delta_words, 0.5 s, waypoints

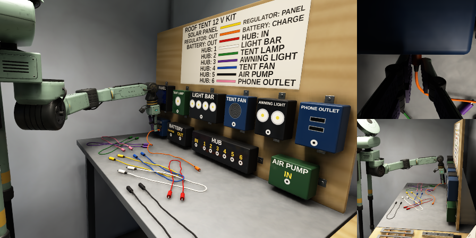R -132 282 1298, 12 99 8, 57 0 -82, 12. Base. Camera 350, 1 16 99, 100 -5 0

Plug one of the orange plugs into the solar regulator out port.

R left 1 tipaway 0 open 12 B500500500
